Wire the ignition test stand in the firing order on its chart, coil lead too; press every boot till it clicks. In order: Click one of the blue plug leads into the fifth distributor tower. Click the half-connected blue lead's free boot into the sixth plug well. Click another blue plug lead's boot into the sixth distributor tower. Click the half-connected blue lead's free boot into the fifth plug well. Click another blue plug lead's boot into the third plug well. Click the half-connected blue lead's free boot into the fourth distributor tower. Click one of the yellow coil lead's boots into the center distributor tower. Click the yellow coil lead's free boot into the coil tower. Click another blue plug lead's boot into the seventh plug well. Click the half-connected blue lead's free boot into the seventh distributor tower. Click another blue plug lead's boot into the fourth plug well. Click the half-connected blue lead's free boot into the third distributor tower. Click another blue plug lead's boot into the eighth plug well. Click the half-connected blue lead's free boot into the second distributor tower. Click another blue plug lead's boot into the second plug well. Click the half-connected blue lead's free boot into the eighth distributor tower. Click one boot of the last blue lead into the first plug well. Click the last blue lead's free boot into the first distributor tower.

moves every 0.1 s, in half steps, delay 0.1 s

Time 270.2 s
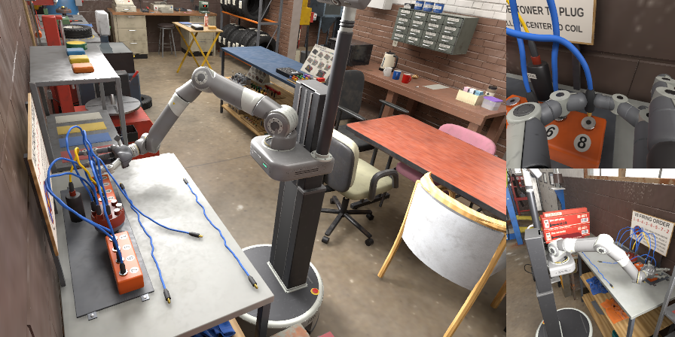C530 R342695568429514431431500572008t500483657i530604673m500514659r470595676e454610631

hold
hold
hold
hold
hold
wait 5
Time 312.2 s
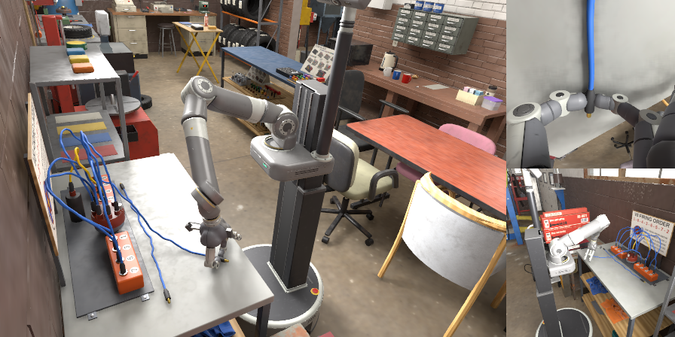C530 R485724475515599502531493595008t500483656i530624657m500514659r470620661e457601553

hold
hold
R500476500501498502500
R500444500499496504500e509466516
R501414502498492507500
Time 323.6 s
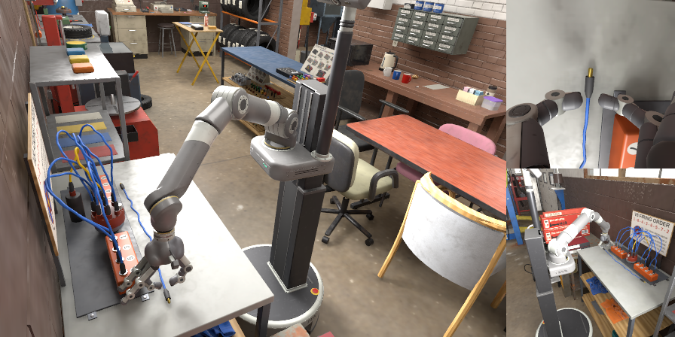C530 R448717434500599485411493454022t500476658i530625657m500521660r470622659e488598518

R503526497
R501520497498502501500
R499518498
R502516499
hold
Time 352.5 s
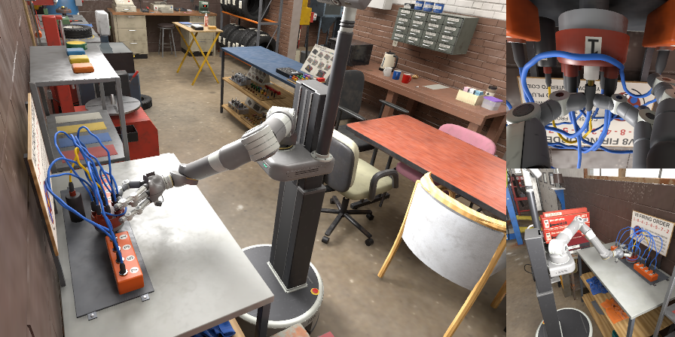C530 R388690510413514452548500412007t500482657i530594676m500513659r470594677e513620499

R497518499
R499522498
R499526498
R498526501502500499500
R498522501t500513493m500477485
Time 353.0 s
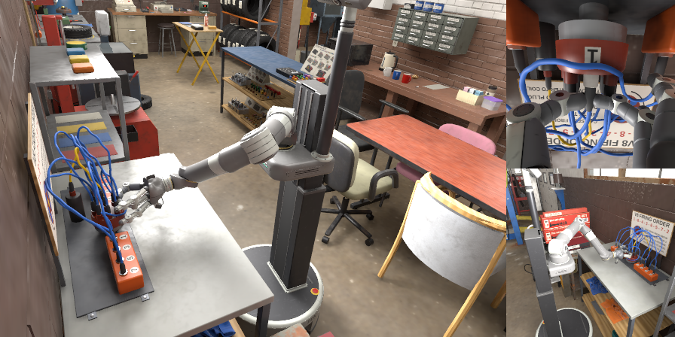C530 R388692510413513452548500412007t500482656i530594676m500513659r470594677e513622499

hold
R498514501e503512497
R498506501
R498504501
hold
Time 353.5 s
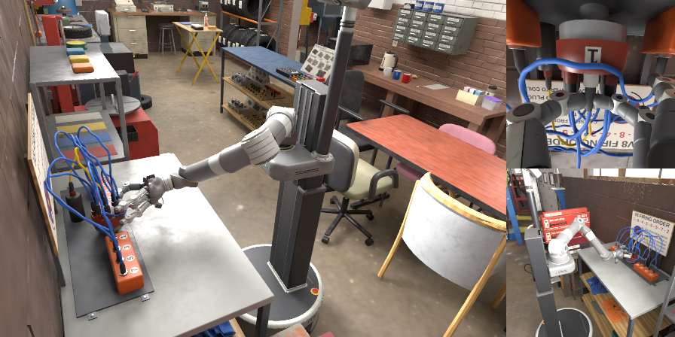C530 R388692510413514452548500412007t500483656i530594676m500513659r470594677e513622499

hold
R500502500t500507497m500487494
R502500499t500500499m500499500
R503500501t500499500m500501500
R504498501t500498499m500502499
R517496507t500497500m500503499
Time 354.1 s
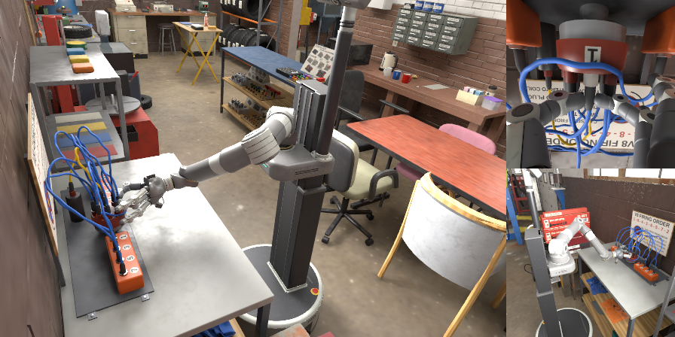C530 R389691510413514452548500412012t500480657i530594676m500515660r470594677e514621499

R533494517t500495500i500509496m500506499r500509496
R546490525t500497501i500516491m500505500r500517491
R556488533i500517491r500521487
R567486540i500516490r500519487
R576482543i500513491r500514490
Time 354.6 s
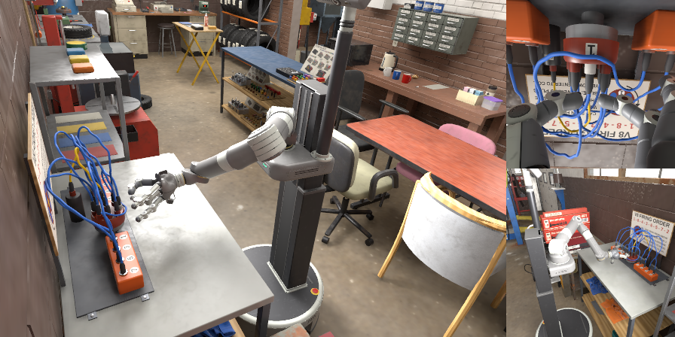C530 R403689517413515453548500412020t500477657i530613666m500521659r470616664e520617498

R576482543i500510492r500508493
R570482541i500507494m500501501
R556486533r500504496
R543490524i500502498r500505496
R523494514
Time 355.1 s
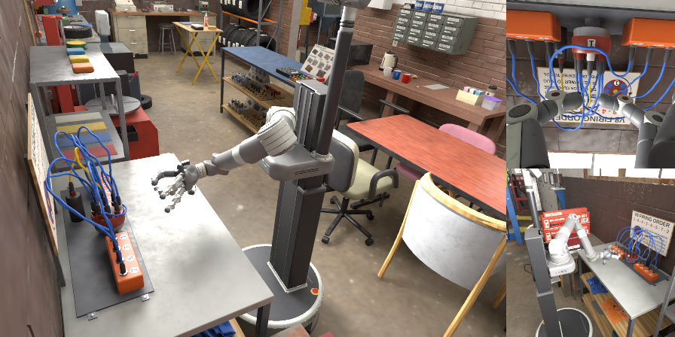C530 R420684527413515453548500412021t500477657i530624657m500521660r470621660e527612498

Rr500504496
R499500503
Rr500501499
hold
hold
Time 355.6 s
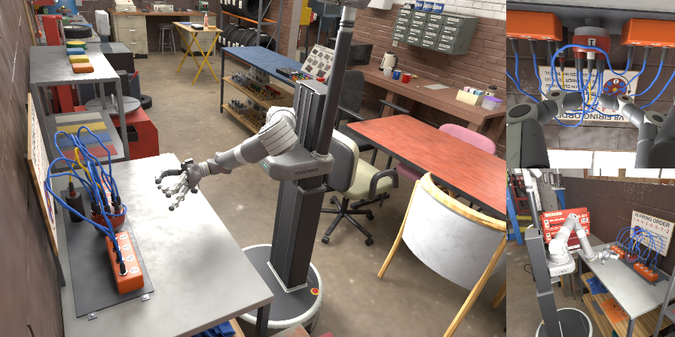C530 R421684528413514452548500412021t500477657i530624657m500521660r470625656e527612498

hold
hold
hold
hold
hold
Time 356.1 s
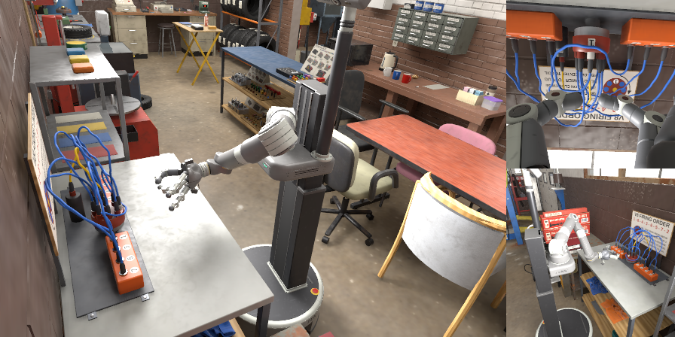C530 R421684528413514452548500412021t500477657i530624657m500521660r470625657e527612498

done
